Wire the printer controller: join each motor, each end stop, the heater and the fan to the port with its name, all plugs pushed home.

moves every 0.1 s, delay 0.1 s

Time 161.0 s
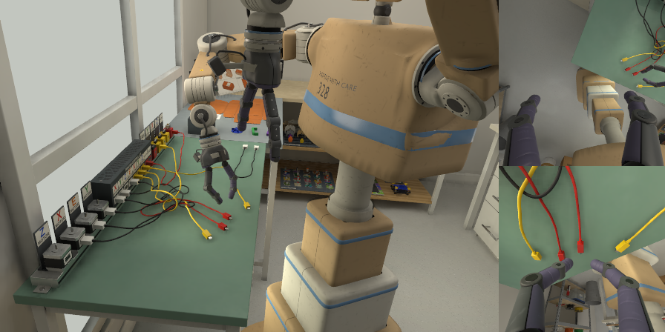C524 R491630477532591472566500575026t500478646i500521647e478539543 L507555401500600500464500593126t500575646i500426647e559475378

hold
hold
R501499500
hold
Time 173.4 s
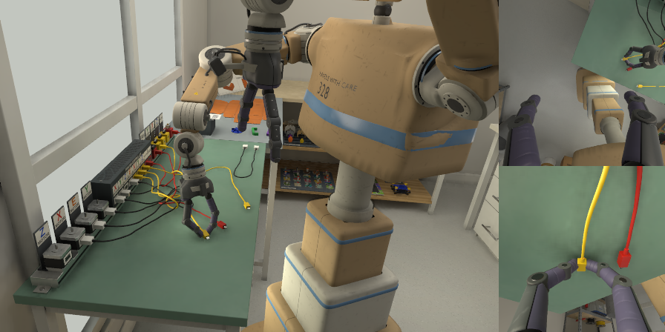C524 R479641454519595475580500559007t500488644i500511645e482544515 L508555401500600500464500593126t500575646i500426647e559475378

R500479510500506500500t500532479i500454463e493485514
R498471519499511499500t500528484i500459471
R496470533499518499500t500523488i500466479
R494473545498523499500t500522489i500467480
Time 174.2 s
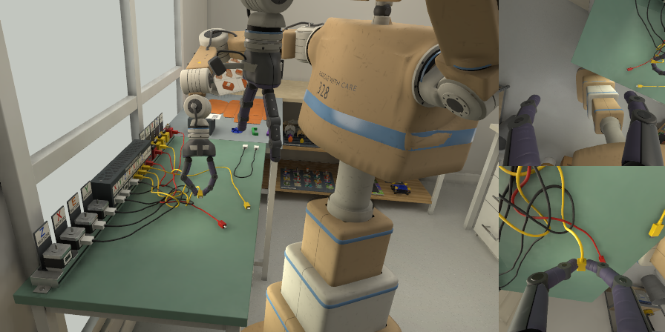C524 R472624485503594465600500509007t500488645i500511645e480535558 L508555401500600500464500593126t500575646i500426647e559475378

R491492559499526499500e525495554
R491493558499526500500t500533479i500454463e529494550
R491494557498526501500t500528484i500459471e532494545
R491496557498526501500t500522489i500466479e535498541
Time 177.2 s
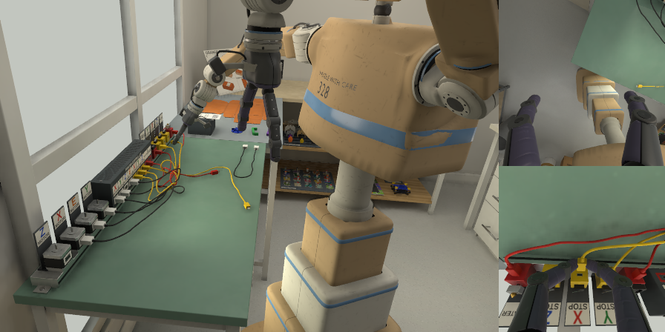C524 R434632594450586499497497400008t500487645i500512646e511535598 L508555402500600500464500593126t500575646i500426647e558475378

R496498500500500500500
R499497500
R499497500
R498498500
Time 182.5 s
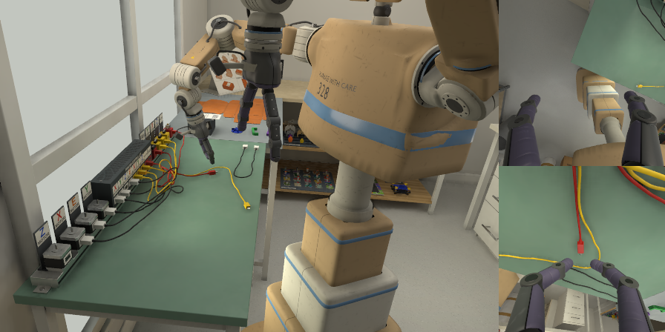C524 R474630547528595514455500589026t500478646i500521647e483527566 L508555401500600500464500593126t500575646i500426647e559475378

hold
hold
R501498499500500500500
hold
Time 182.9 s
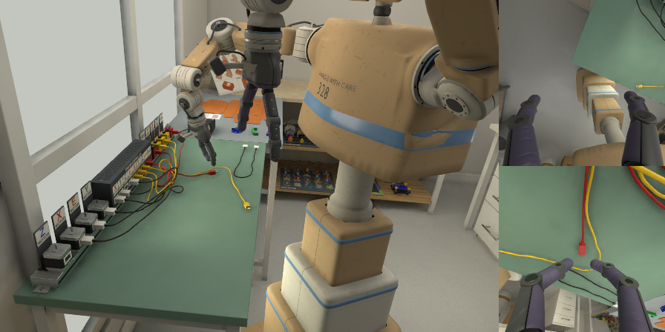C524 R474631546527595515452500587026t500478646i500521647e483528566 L508555402500600500464500593126t500575646i500426647e559476378

R502499499
R502505500500502500500
R502513500500503500500
R501520500500503500500
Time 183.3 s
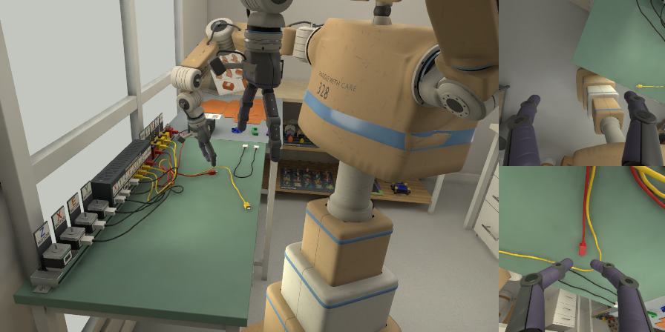C524 R475633546527595514453500588026t500478646i500521647e483530565 L508555401500600500464500593126t500575646i500426647e559476378

R501523499
R501518499500501501500
R502510500t500505500i500495500
hold
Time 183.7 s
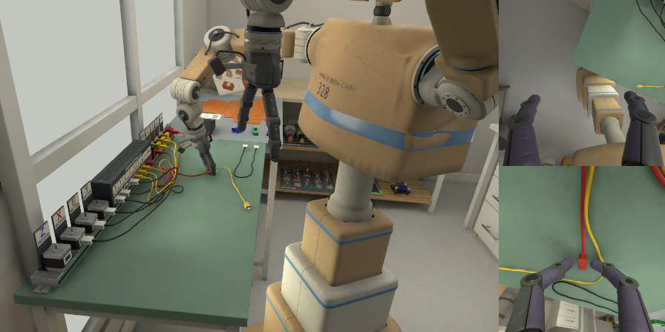C524 R475641546528595514455500589026t500478646i500521647e482535563 L507555401500600500464500593126t500575646i500426647e559476378

hold
Rt500505500i500495500
Rt500505500i500495500
Rt500505500i500495500
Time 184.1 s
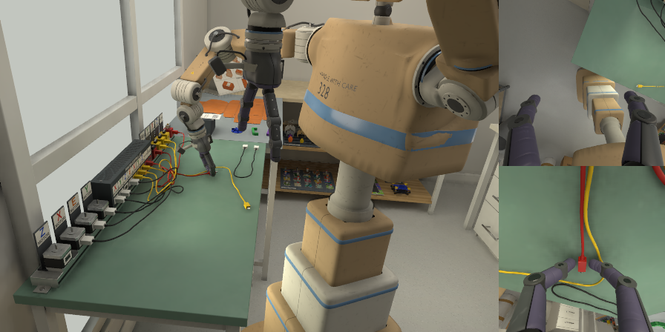C524 R475641546527595514455500589017t500483646i500517647e482535563 L508555401500600500464500593126t500575646i500426647e559476378

Rt500505500i500495500
R501502501t500506500i500495500
Rt500506500i500495500
Rt500508496i500489495
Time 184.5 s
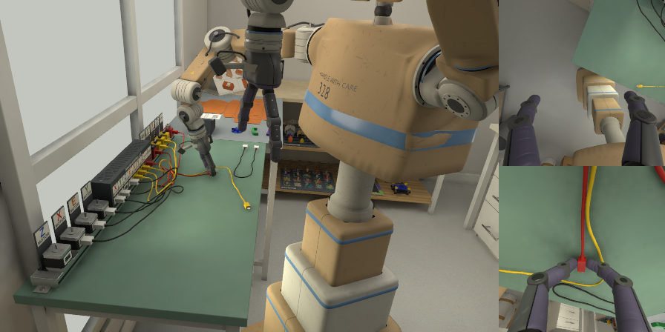C524 R475641546528595513455501589011t500486647i500513647e482535563 L508555401500600500464500593126t500575646i500426647e559476378

Rt500523487i500468481
Rt500534477i500454463
R501500501t500537474i500452458
R501497501501501500500t500536475i500452459
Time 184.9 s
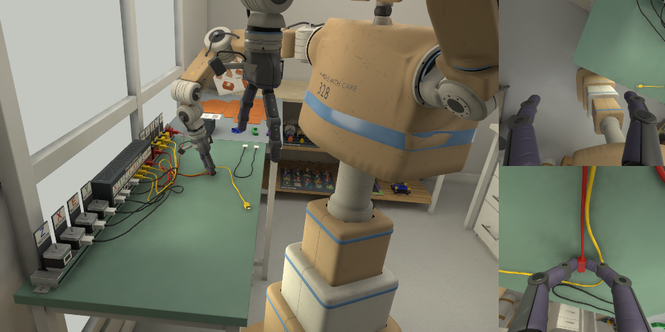C524 R475642546528595513455501589006t500489645i500511646e482536563 L508555401500600500464500593126t500575646i500426647e559476378

R501492501501502500500t500535476
R501485500500507500500t500533478i500454462
R501481500500515500500t500528483i500459471
R499479500500524500500t500523488i500465479
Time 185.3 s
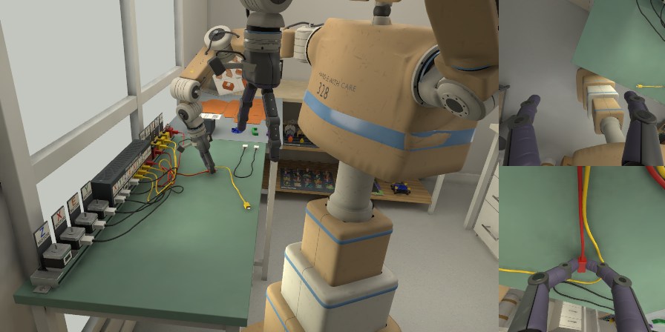C524 R474638546529595511462500593006t500489645i500511646e483533566 L507555402500600500464500593126t500575646i500426647e559476378

R498480500500531500500t500517492i500473485
R496481501500535500500i500474486
R494482502500536500500
R492483501500536500500
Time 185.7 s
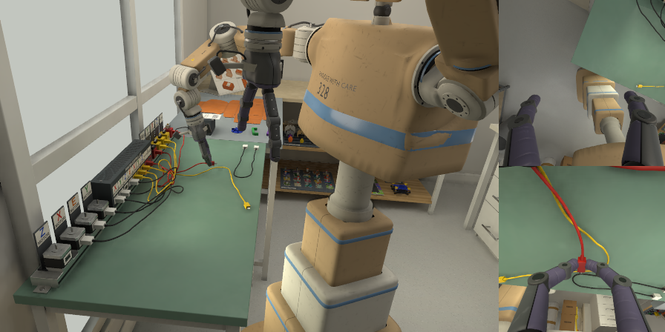C524 R473630546530595497508500600007t500488645i500511646e488531575 L508555402500600500464500593126t500575646i500426647e559476378

R491485501500536500500
R489486501500536500500
R487487502500536500500
R487489502500536500500
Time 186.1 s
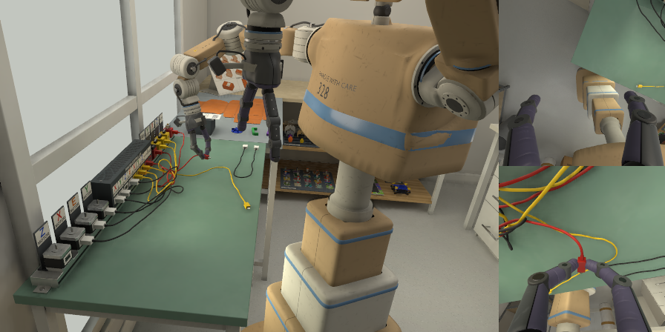C524 R467624547525595482558500581007t500488645i500511646e493530582 L508555402500600500464500593126t500575646i500426647e559476378

R487491501500536500500
R486492501500536500500
R485494501500535500500
R485495501500536500500e508499508
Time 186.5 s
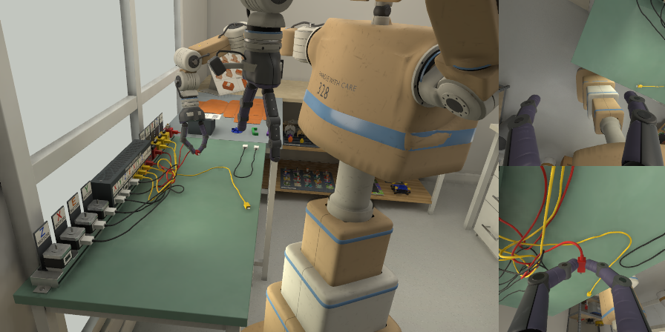C524 R461621547513595472591500541007t500488645i500511646e498531587 L508555402500600500464500593126t500575646i500426647e559476378

R485496500500537500500
R485497501500536500500
R484499501500537500500
R485501501500537501500
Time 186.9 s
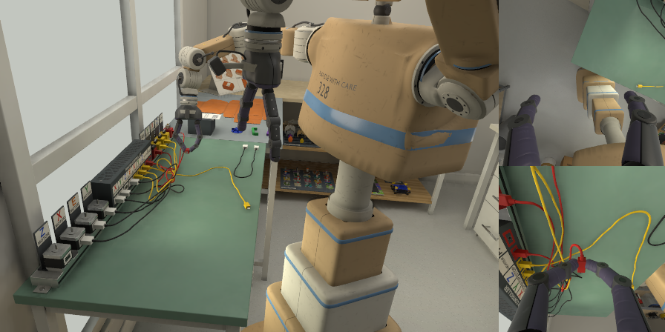C524 R453621547497595469599499488007t500488645i500511646e501531591 L508555401500600500464500593126t500575646i500426647e559475378

R485502500500537501500
R485502500500536500500
R486504500500536500500
R486506500500536500500t500519491i500471484
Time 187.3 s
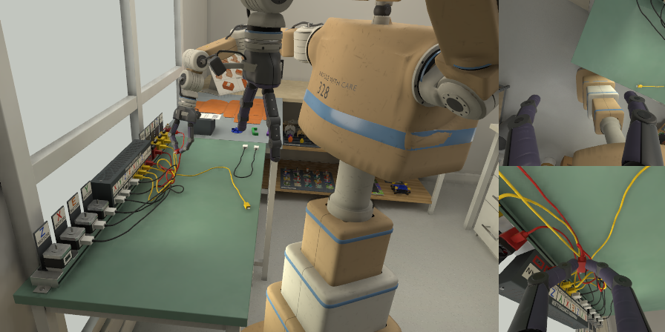C524 R445622547481595476579500439007t500488645i500511646e501533591 L508555402500600500464500593126t500575646i500426647e559475378

R487508500500536501500i500472484
R488509500500536501500t500521489i500469481e486504487
R489510499500537500500t500518492i500474486
R490510499500534500500t500521489i500469482
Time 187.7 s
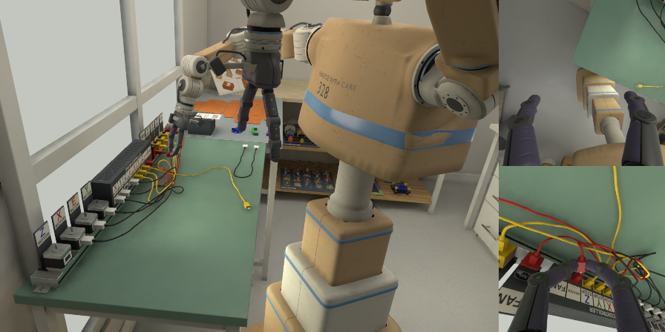C524 R439627548471595488536500407007t500488645i500511646e496535586 L508555402500600500464500593126t500575646i500426647e559476378

R493512499500532500500
R495508499501525501500t500518492i500474486
R498505500501516500500
R500501500500508500500
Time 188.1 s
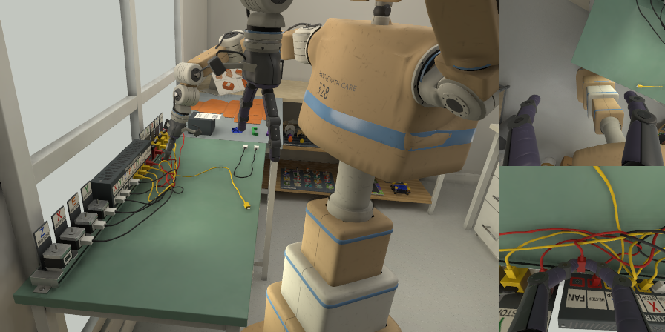C524 R435631548469595501496500400007t500488646i500511646e492539580 L507555401500600500464500593126t500575646i500426647e559476378

hold
hold
hold
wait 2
R501498500
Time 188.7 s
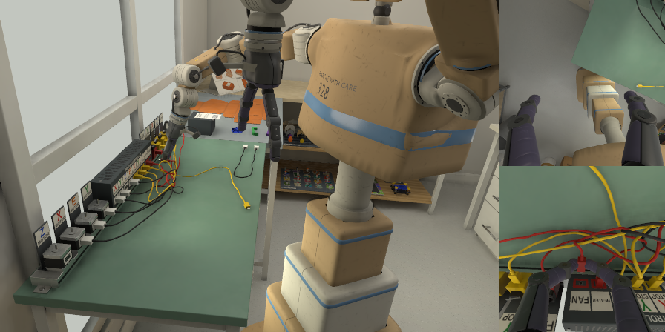C524 R435632548469595503492500400007t500488646i500511646e492539579 L508555401500600500464500593126t500575646i500426647e559476378

hold
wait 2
R494497500500500501500
R487497501500499502500
R486497501500499502500
